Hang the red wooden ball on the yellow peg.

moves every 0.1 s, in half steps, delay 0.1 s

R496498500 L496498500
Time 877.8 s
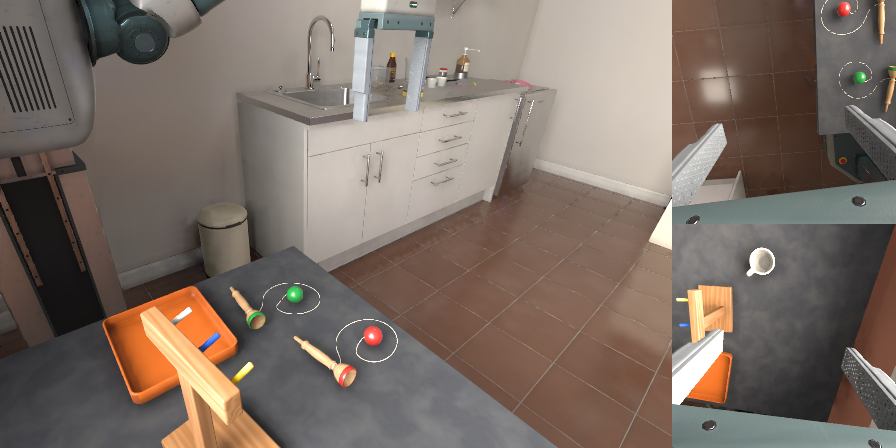C529 R447521269500600500428500431128e363468284 L523535410500600500428500431128e486453486

L493496510498498498500
L488492523496494498500
R496498502 L478484553492488495500
L466476584488480493500
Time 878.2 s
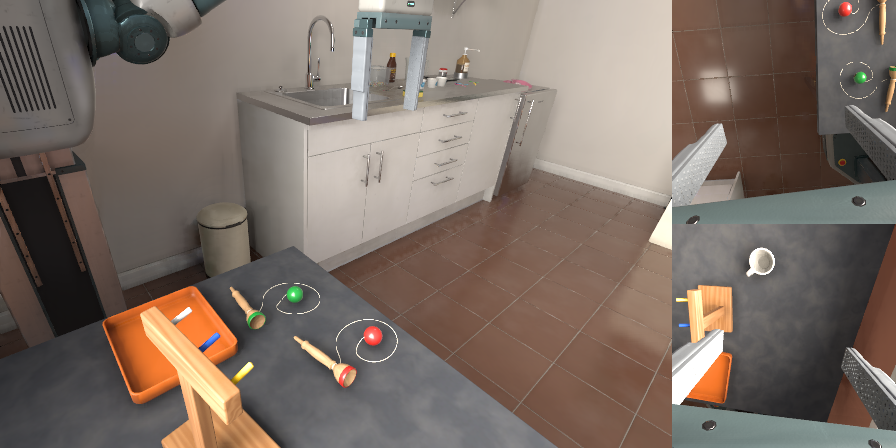C529 R447521269500600500428500431128e364468284 L522534412501600499429500429128e486453488

L459472602489476491500e467572634
L457474599491474491500e470582622
L462480590496472494500e476580597
L466482582498472494500
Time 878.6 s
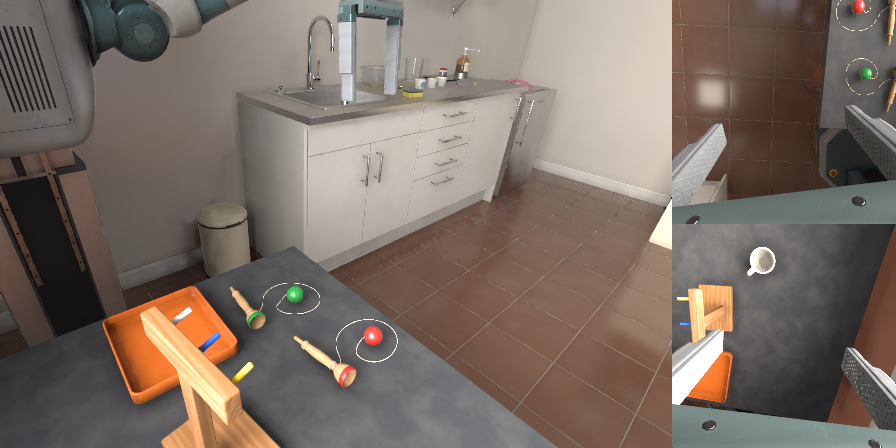C529 R447521270500600500428500431128e364468284 L517531426506600492438498422128e480464510

L469486574500474496493
L476494557498480496500
L484502537498484498500e504572524
L489508521498488498500e511564509
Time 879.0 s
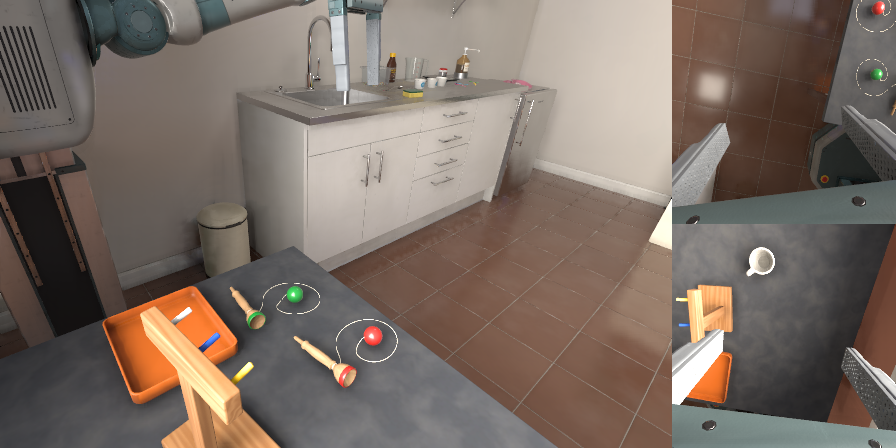C529 R447521269500600500428500431128e364468284 L512528439511599491451497413121e477479523

L491510517498488498500e516578505
L491512517498488498500e524600494
L491512517496488498500
L491510513496488498500e534622468
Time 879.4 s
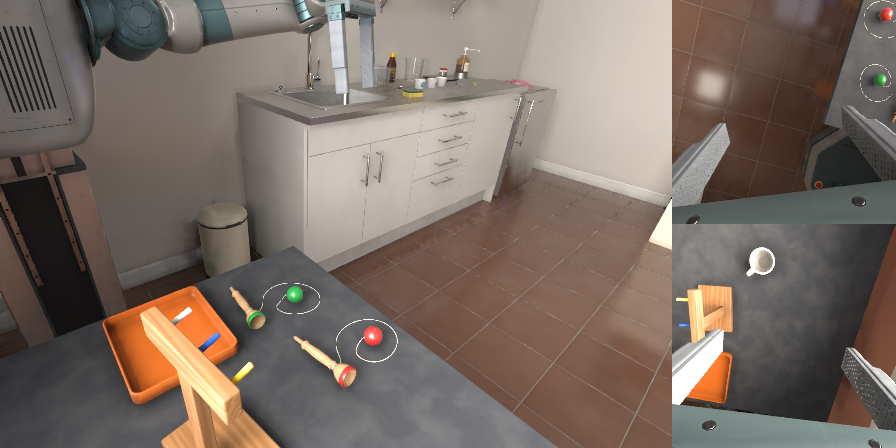C529 R447521269500600500428500431128e364468284 L511530442513599490458496410121e479494524

Re506502502 L491512509496490498500e520586477
L491512511498490498500e500542498
L491510515498490498500e489520513
L491508517498488498500e487510515
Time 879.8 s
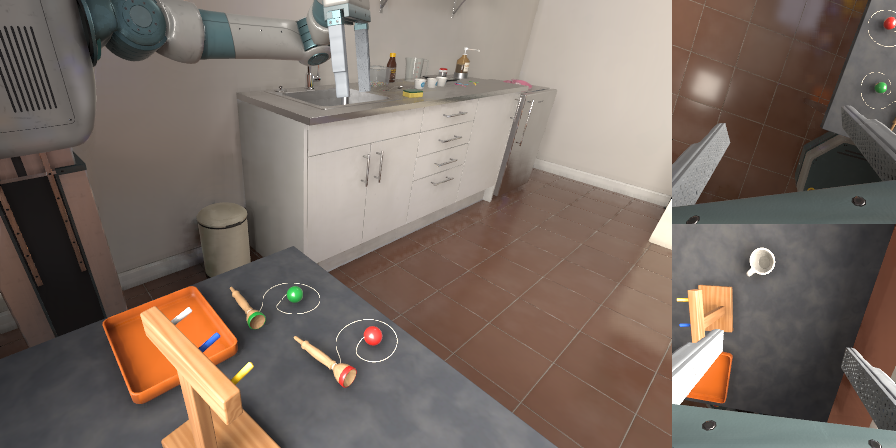C529 R447521269500600500428500431128e364468284 L510533444515598488463494407121e484513520

L491508515496488496500e485508517
L493510514496488496500e487514513
L493510514496488498481e487520515
L496540500482482501500e477564515
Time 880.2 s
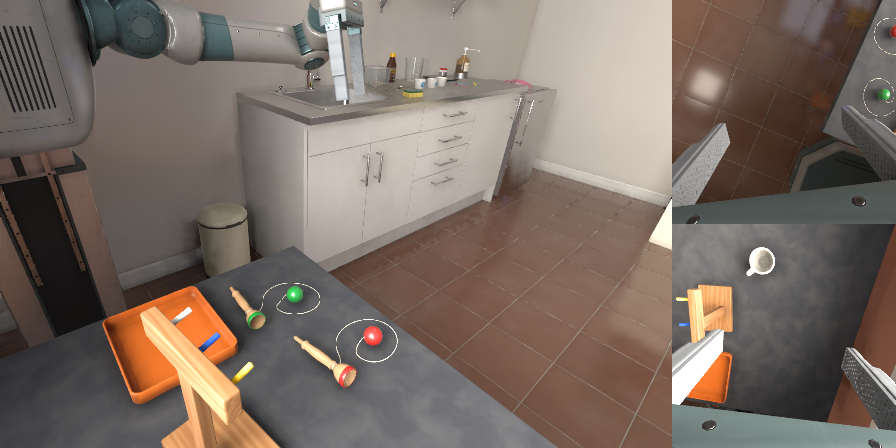C529 R447521269500600500428500431128e364468284 L509534446517598487469493405121e481516523

L500586476460472505483e448622529
L506620442447470511500e438632526
L514624407449476517489e453592517
L518610381461484519500
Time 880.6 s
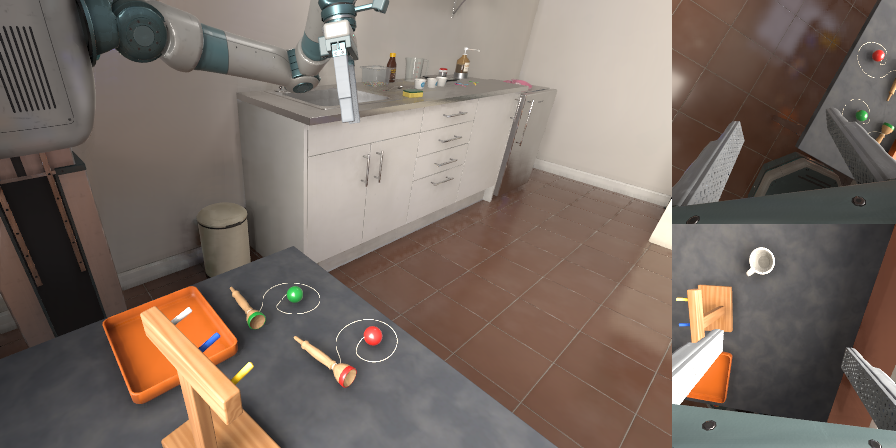C529 R447521269500600500428500431128e364468284 L510549441517593469484471406078e475532526

L515596367472488522500
L508580374483490521489
L504554408489492515500
L500532442493492510500
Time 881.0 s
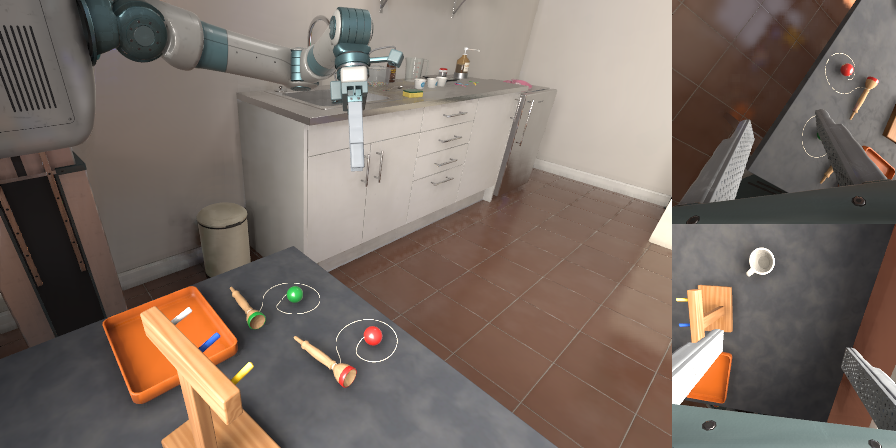C529 R447521269500600500428500431128e364468284 L513566419508589456496456410067e476531525

L499518462496494506500
L496514470498494504500
L498512470498494504500
L498514472498494506500e526320472
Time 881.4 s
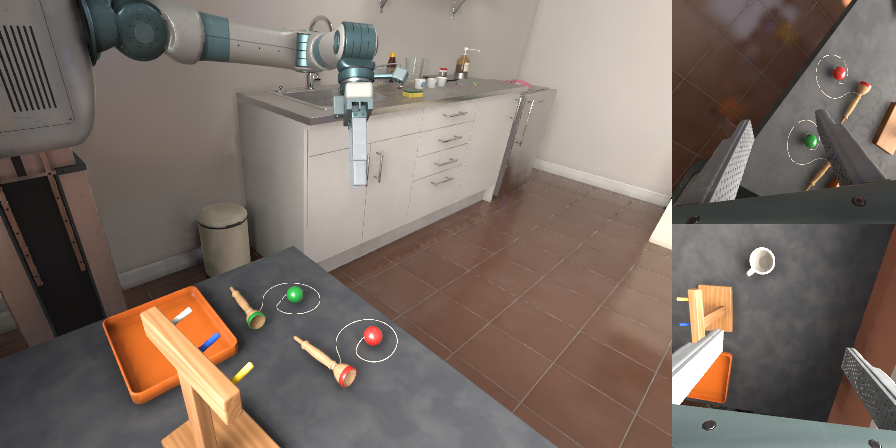C529 R447521270500600500428500431128e364468284 L513570412506589454501454411067e480520523

L502512476498492506500e522330463
L500512474500492506500e523374453
L498512472498494506500e524412447
L498514468500494506491e526422442
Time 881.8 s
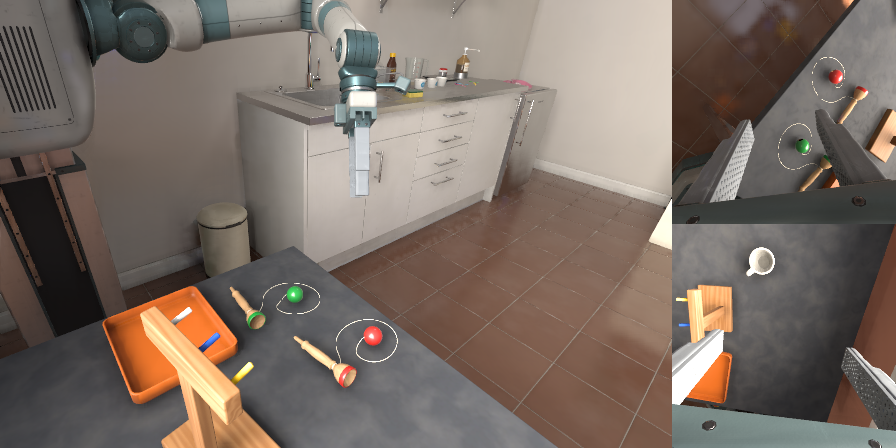C529 R447521269500600500428500431128e364468284 L514573407505589454506454411067e484494518

L501522454502488506500e536410408
L502530434505482508500e547406371
L501538420509478511500e552416347
L502544408513478513500e552436325
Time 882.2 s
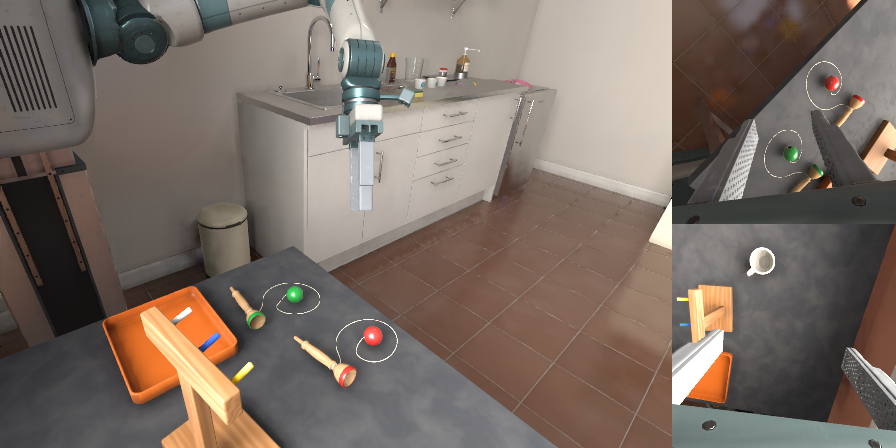C529 R447521270500600500428500431128e364468284 L514577399504590456515456412058e490479505

L505552400521478511500e548448295
L509560394530478508497e539464268
L508566384544482501500e529494245
L506568374557490492500e518538235
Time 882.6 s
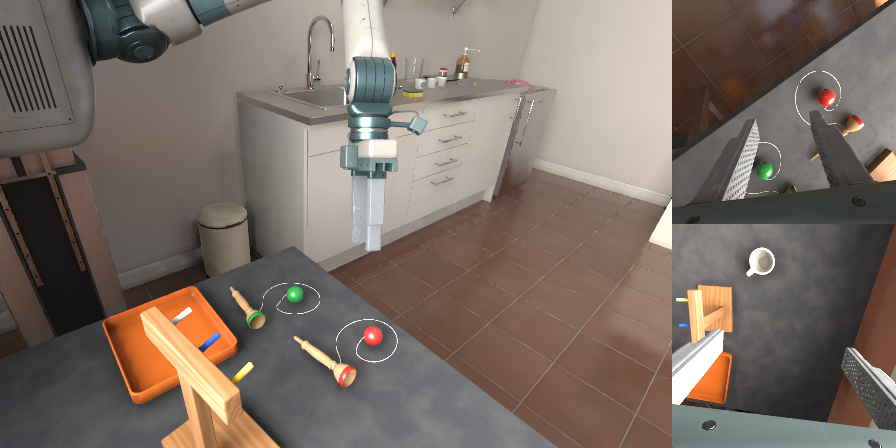C529 R447521269500600500428500431128e363467284 L516587382503595470530470409055e498469472

L502562382557496484500e504562260
L498542416541498483500e493554329
L497520458
hold
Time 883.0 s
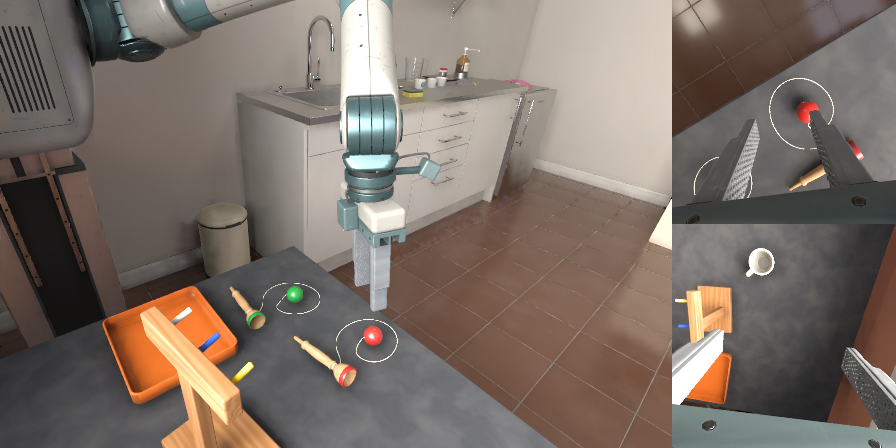C529 R447522269500600500428500431128e363467284 L517597364510600499531496405055e500475433

hold
hold
hold
hold
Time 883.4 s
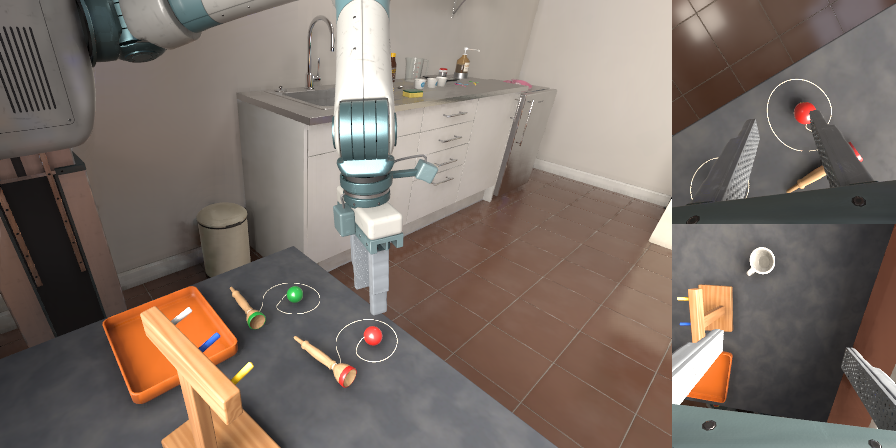C529 R447521270500600500428500431128e363467284 L517597364511599500532496405055e499476430

hold
hold
L496494502
L496494502
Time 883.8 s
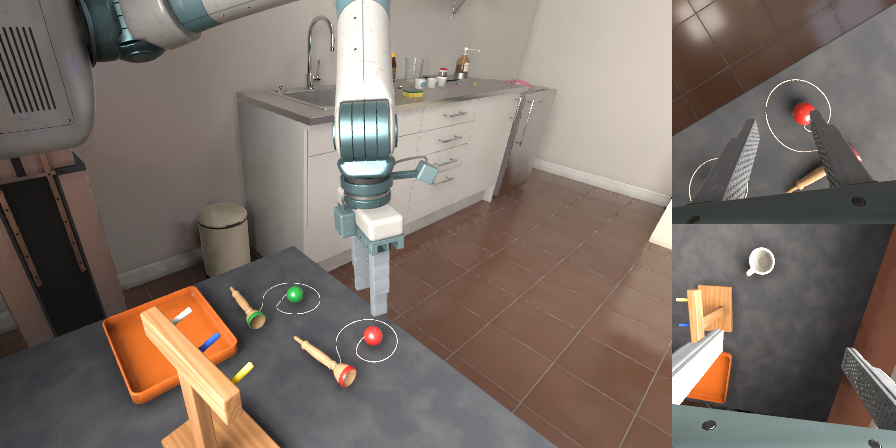C529 R447521269500600500428500431128e363468284 L517597364511599500531496405055e500476430

hold
hold
hold
L500496504
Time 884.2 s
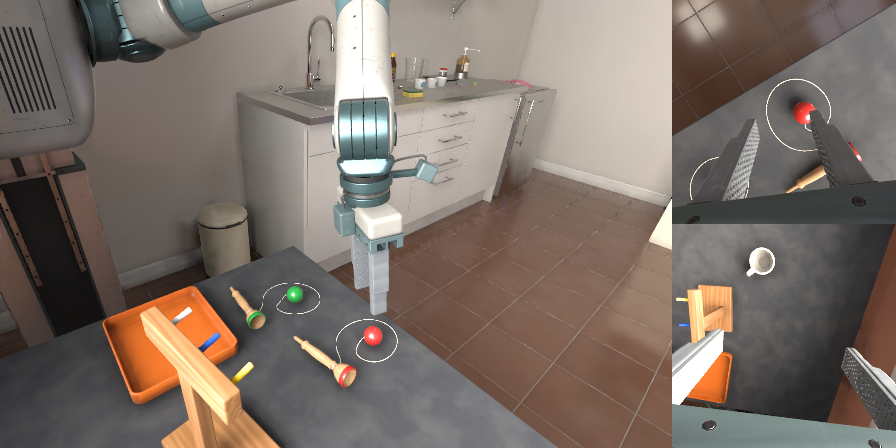C529 R447521269500600500428500431128e363468284 L517597364511599500531496405055e499476430

L501494508500500498500
L509490515
L515484523
L524476534498498496500
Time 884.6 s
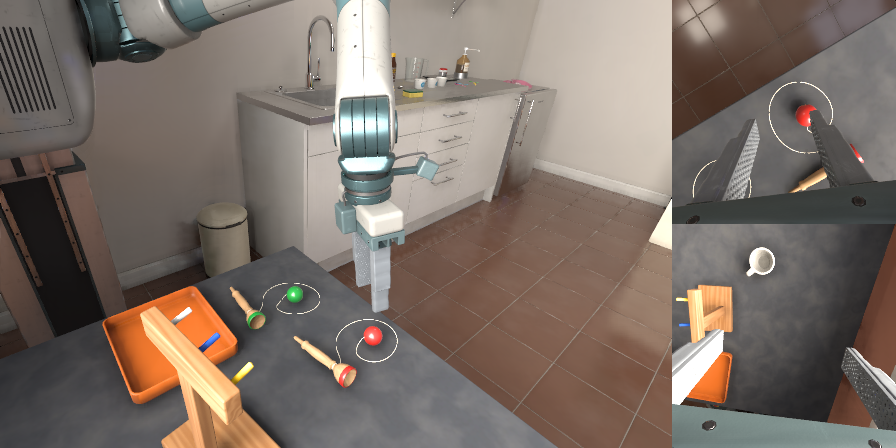C529 R447521269500600500428500431128e363468284 L518596365512599500531496405055e500475431

L529472544
L535468552498498496500e508492557
L540464563498496494500e507492569
L539460571498496494500e507494579
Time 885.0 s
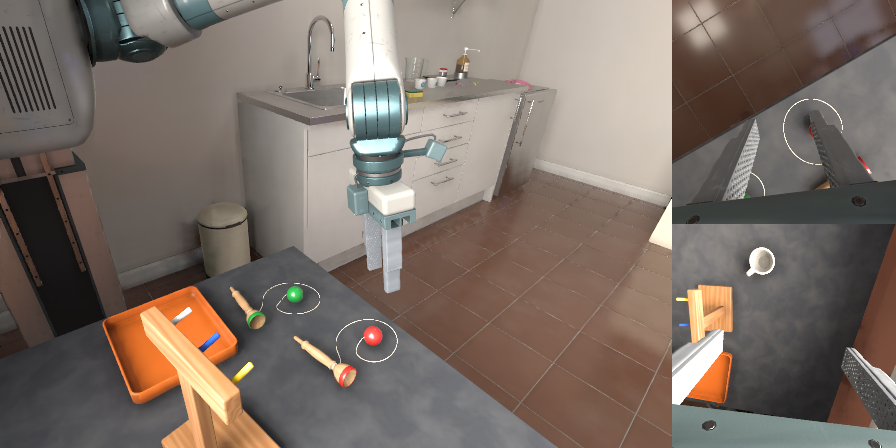C529 R447521269500600500428500431128e363467284 L524591372514599499532494406055e500473438

L541458581498496494500
L538458587496496496500
L536458591496496496500
L532462594494496496500e495506610
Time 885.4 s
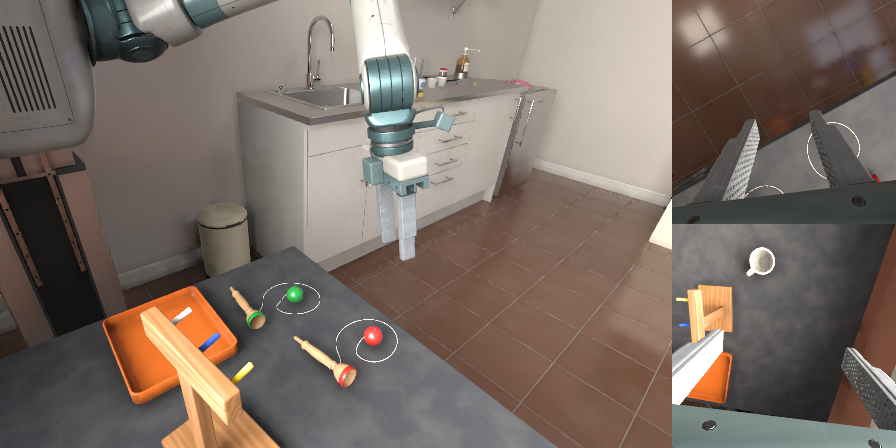C529 R447521269500600500428500431128e363467284 L530586384517599498534492406055e501471454

L526464596494496496500e490512616
L520470598494496496500e486520621
L510476595492498495500e482528619
L502482588490498497500e478536619
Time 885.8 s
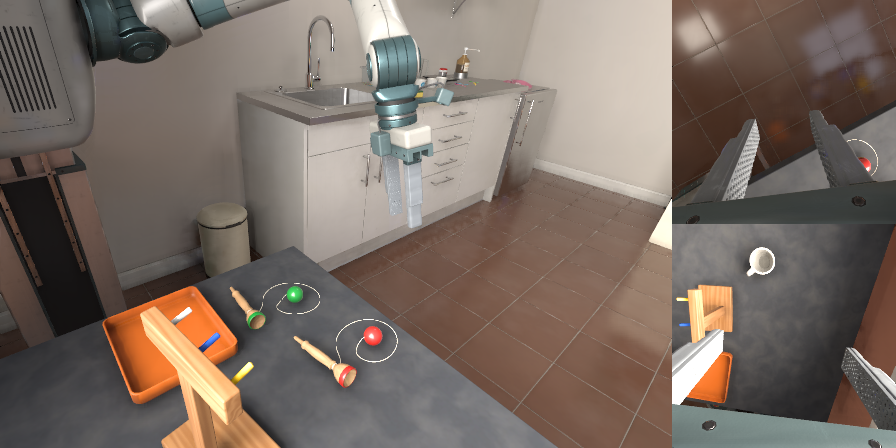C529 R447521269500600500428500431128e363468284 L536579402520598494536487408055e499472475

L494490584490498499500e474546617
L487496573488500499500e471556612
L480502565488502499500e469566604
L472506552486502499500
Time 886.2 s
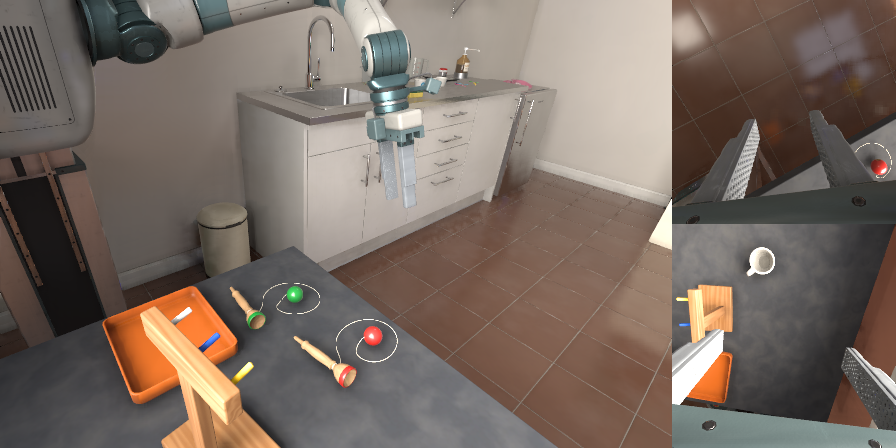C529 R447521269500600500428500431128e363468284 L535578416521597487536480409055e494479497

L467510540486504499500
L462514528484504499500
L459516515482506499500
L456518503482508499500
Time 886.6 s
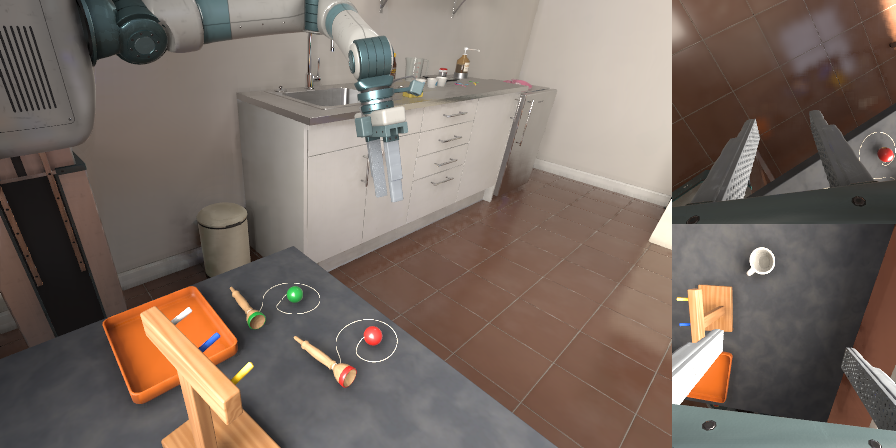C529 R447521269500600500428500431128e364468284 L530580423521595478534472410055e487494514

L454518493482508499500
L453514481482508499500e470592534
L454512473480508499500e472592522
L454508465480510499500e475594512
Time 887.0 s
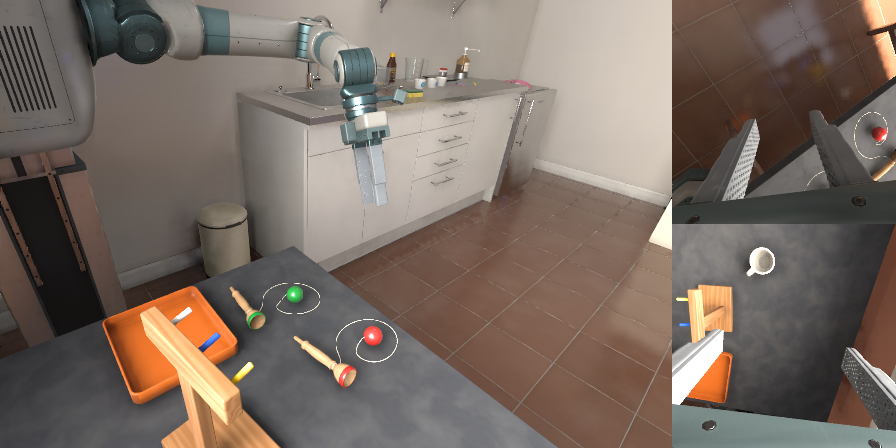C529 R447521269500600500428500431128e364468284 L523583421520592467530462413055e481512523

L456506463482510497500e478590505
L457502459482510497500e480586497
L461500459482508497500e480580495
L463498457484508497500e482576493
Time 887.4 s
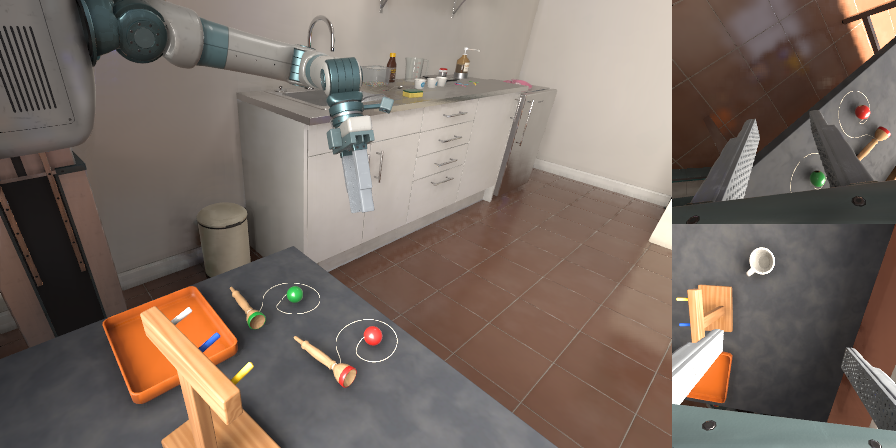C529 R447521269500600500428500431128e364468284 L516585415520588456524452416055e476529525

L466496462486508497500e487566487
L470494464488508497500e489560485
L476492470490506497500e491550485
L480494475490504497500
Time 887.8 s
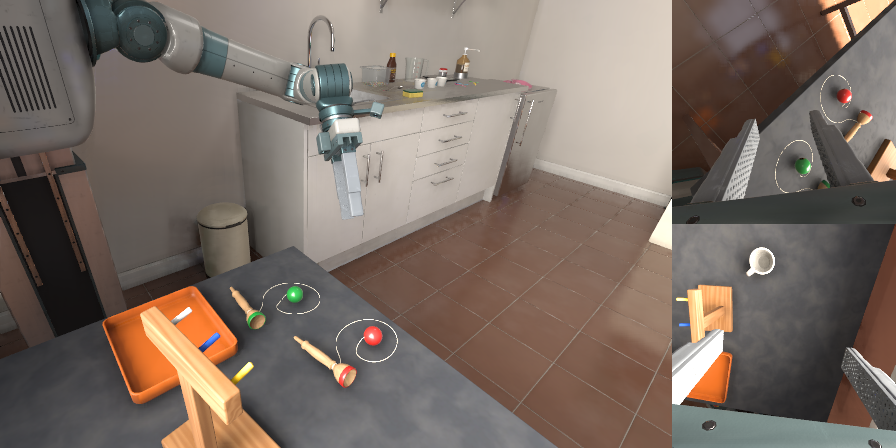C529 R447521269500600500428500431128e364468284 L511584408519583448520445419055e474541524

L483494481
L489496487496502498500
L492496493
hold
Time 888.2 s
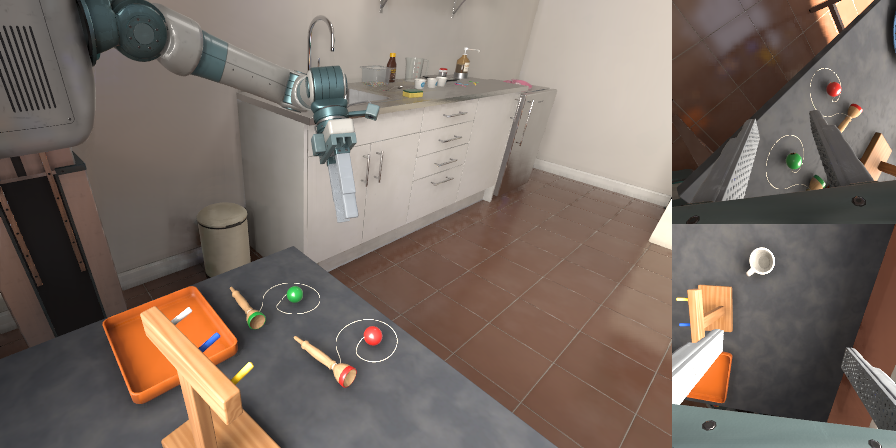C529 R447521269500600500428500431128e364468284 L509584405519581445518442420055e472545522

hold
hold
L501500488
L502502474502500500500
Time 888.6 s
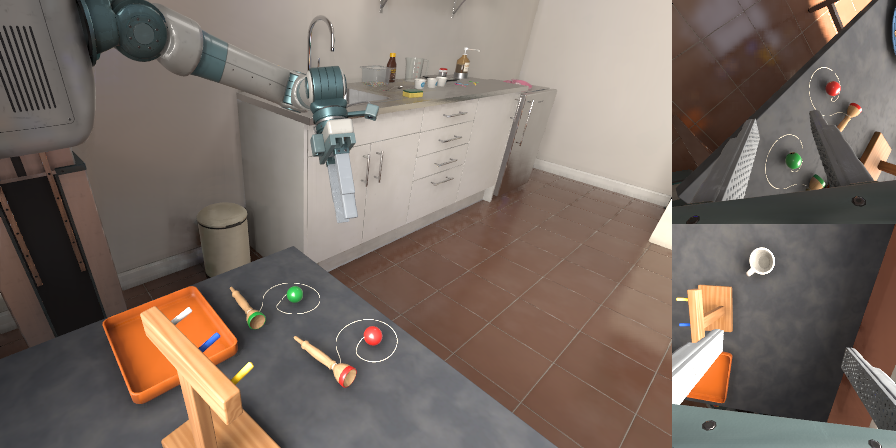C529 R447521269500600500428500431128e364468284 L509584405519581445517442420055e472546522

L505504462506498500500e538512448
L507506456512496501500e541534427
L509506453516496499500e542546411
L509506451518496499500
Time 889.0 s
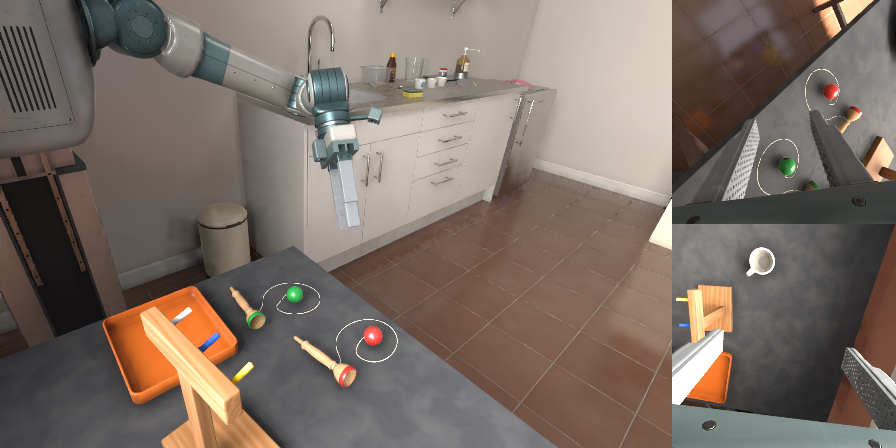C529 R447521269500600500428500431128e364468284 L510585399519584449519446418055e477548515

L508508446522496499500
L510512441528494500500
L510512435532494498500
L513514427536492498500
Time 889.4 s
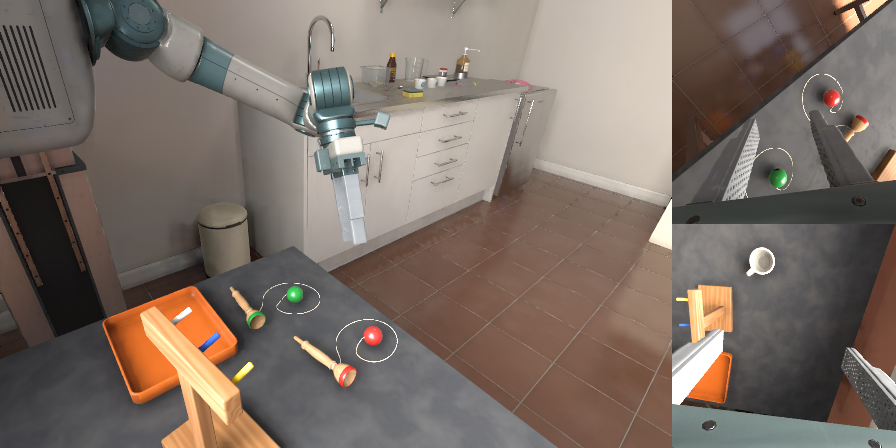C529 R447521269500600500428500431128e364467284 L512587389520590461521457412055e485555497

L516520411544490497500
L519524397552488497500e537502274
L517528389554488498500e537466278
L517530395548490497500e531440310
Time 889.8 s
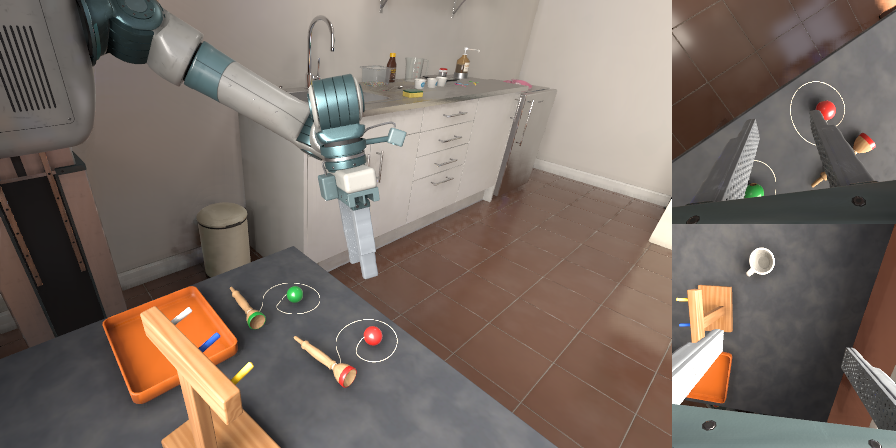C529 R447521269500600500428500431128e364467284 L516592374522597487526482405055e492560465

L516532411532494496500e521436361
L512534433516496497500e514446409
L509532458e507468452
L503526478e503484478
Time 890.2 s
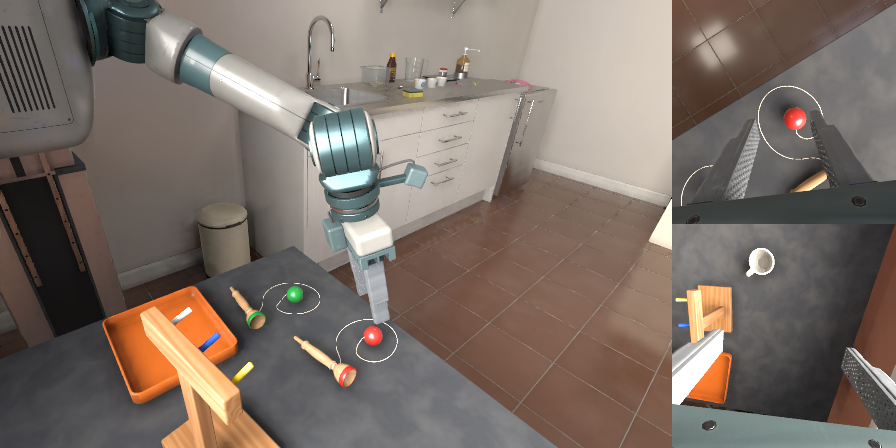C529 R447521269500600500428500431128e363467284 L518598359523597507530500405055e497550439

L501516492498500500500
hold
hold
hold
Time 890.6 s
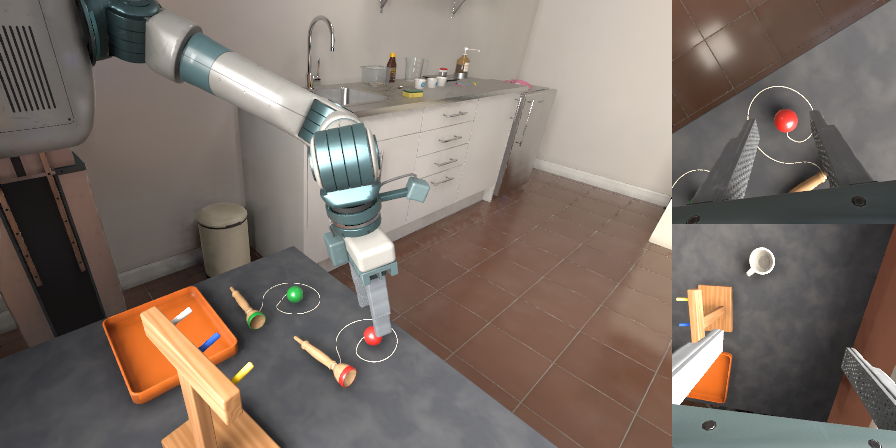C529 R447521269500600500428500431128e363467284 L519600357523597507530500405055e497548436

hold
L498510500
L498522500
L498538500
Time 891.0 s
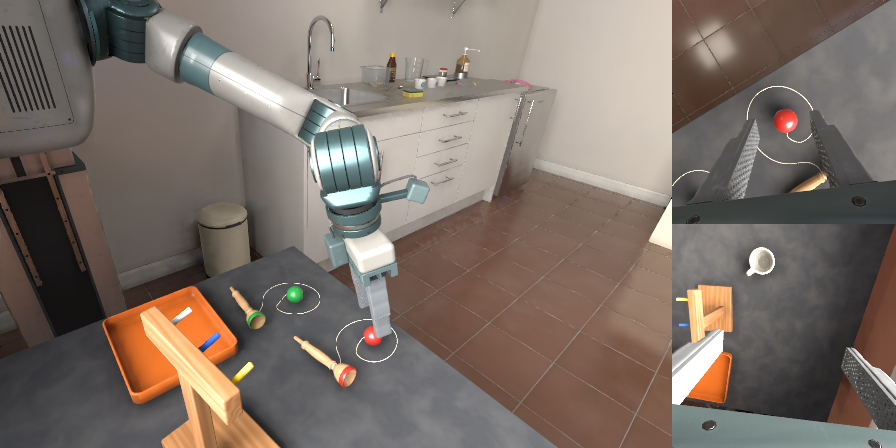C529 R447521269500600500428500431128e363467284 L519601357523597507530499405055e497548437

L500544500
L500542500
L498534502
L496524502
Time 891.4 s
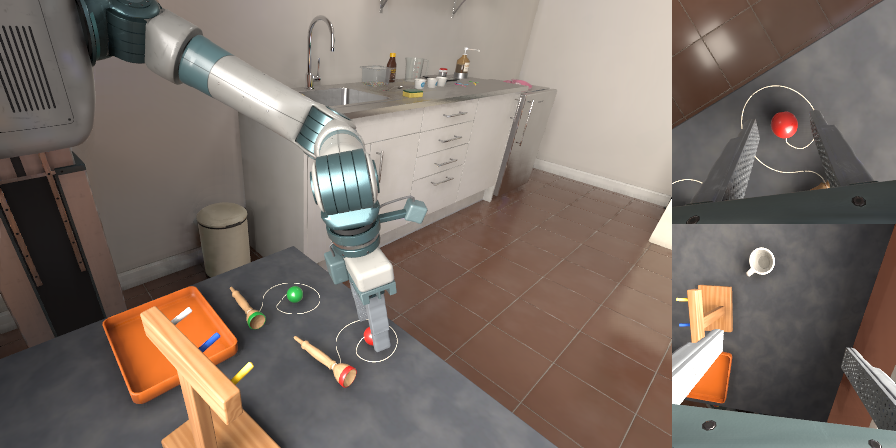C529 R447521269500600500428500431128e363467284 L519609357523597507530500405055e496551437

L496516500
hold
L498502500
hold
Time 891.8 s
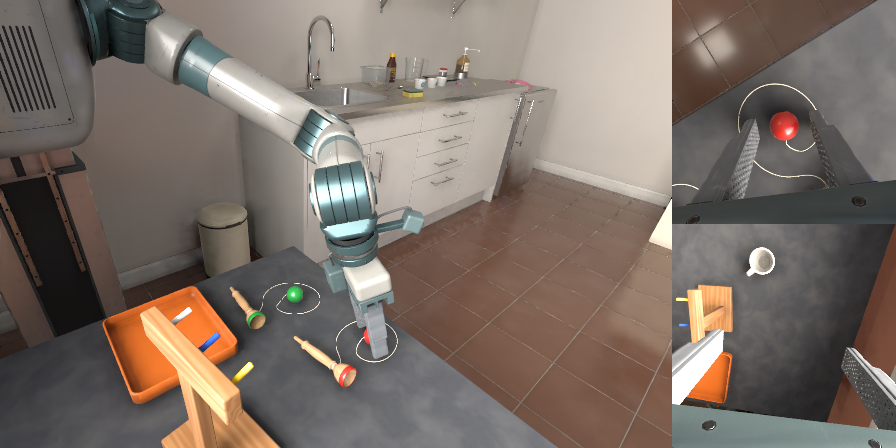C529 R447521269500600500428500431128e363467284 L519612357523597507530500405055e495553437

L498498502500500500460
L498498502500500500460
L498498500500500500460
L498498500500500500471
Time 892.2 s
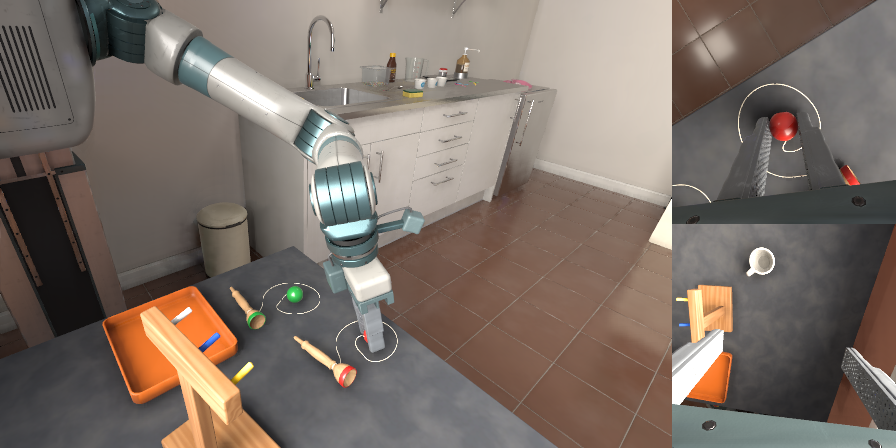C529 R447521269500600500428500431128e363467284 L519612357523597507530500405029e495553437

hold
hold
L498482500
L494462498502502500500
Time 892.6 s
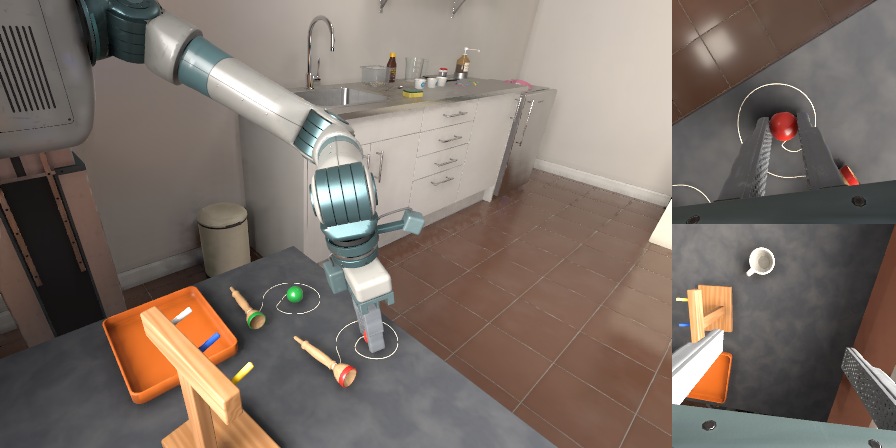C529 R447521269500600500428500431128e363467284 L519612357523597507530500405028e495553437

L489432487504518502500
L480410475508540507500e516448467
L472406462511568511500e518436463
L469414456513590515500e523418461
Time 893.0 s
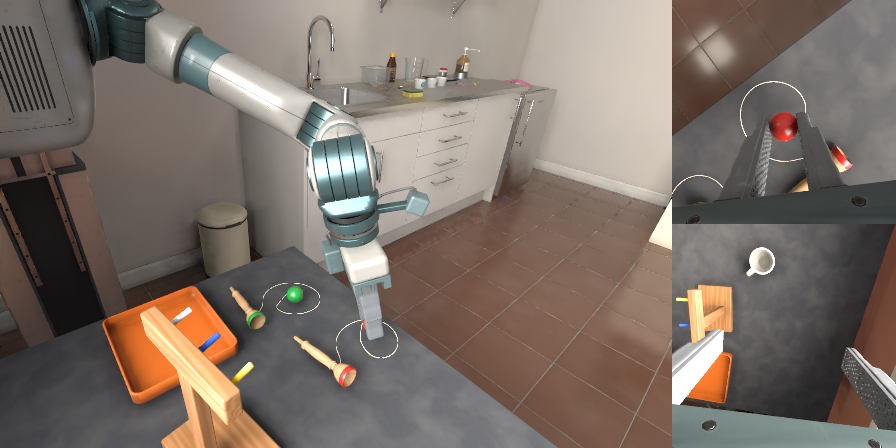C529 R447521269500600500428500431128e363467284 L517601354522597506517503401028e497549435

L467426454515604517500e519420461
L465434452513608517500e513430461
L463440449511610517500
L461444447509612515500
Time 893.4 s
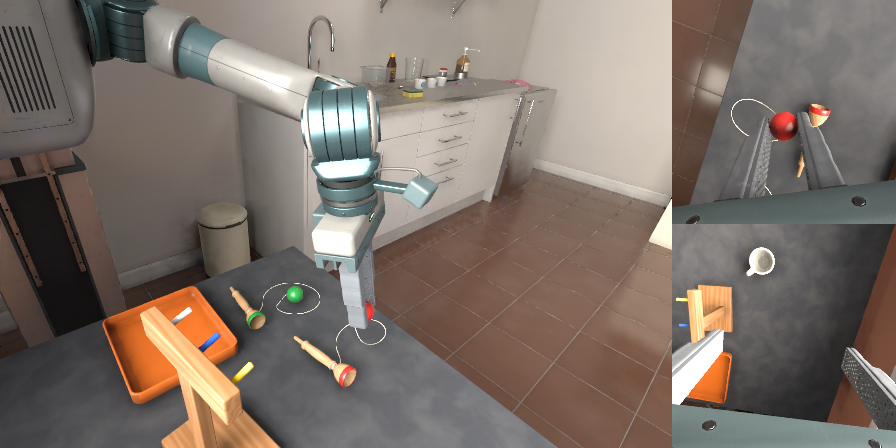C529 R447521269500600500428500431128e363467284 L512589346515599503458509410028e500536429

L462446445505612514500
L460448443503612512500
L460452441501612510500
L456454439499612510500
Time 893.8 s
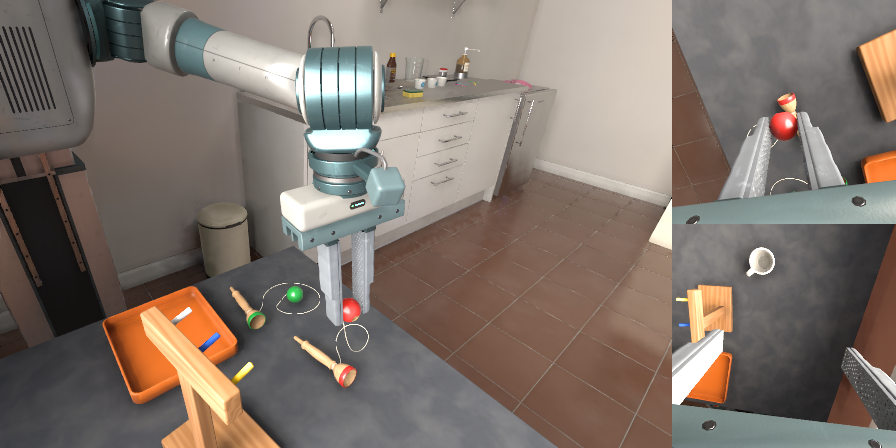C529 R447521269500600500428500431128e363467284 L507581338508600499415507448028e500529422

L456456439497612508500
L456458437495612508500
L454460435494610506500e480468441
L450462433494606506500e476466438
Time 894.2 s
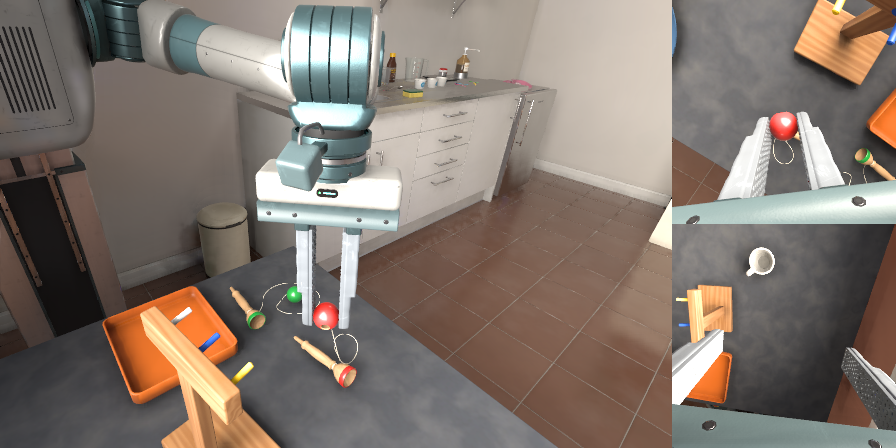C529 R447521269500600500428500431128e363467284 L499573326500600495402501519028e498524414

L448462430492586503500
L448466432494560502500
L457472447496534502500
L468480464
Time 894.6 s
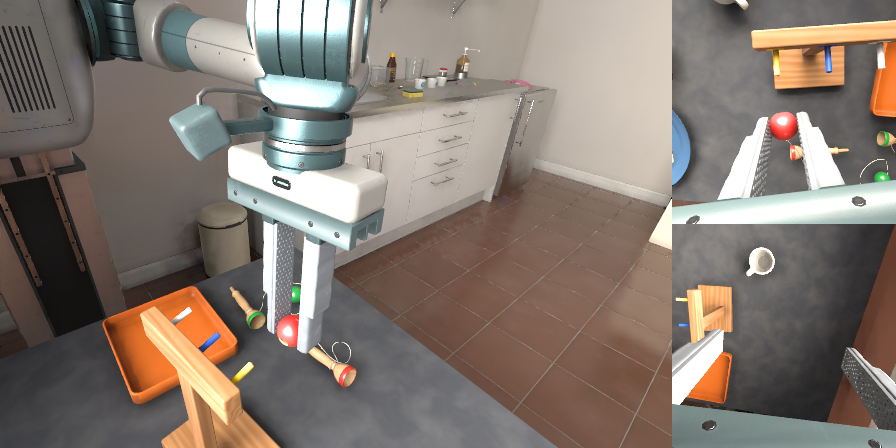C529 R447521269500600500428500431128e363467284 L491567314495600493421500562028e494518404

L483488481
L490494493
hold
L498498502
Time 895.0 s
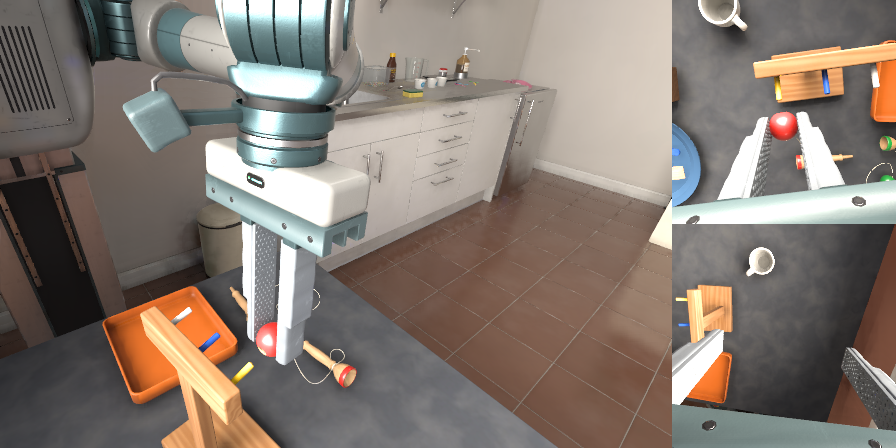C529 R447521269500600500428500431128e363467284 L488566310494600493424500565028e491517399

hold
hold
hold
hold
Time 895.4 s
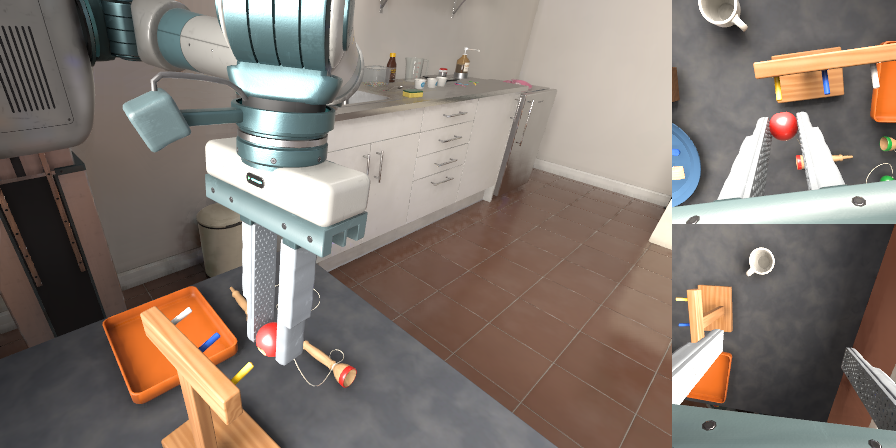C529 R447521269500600500428500431128e363467284 L488566310494600493424500565028e491517399

hold
hold
hold
hold
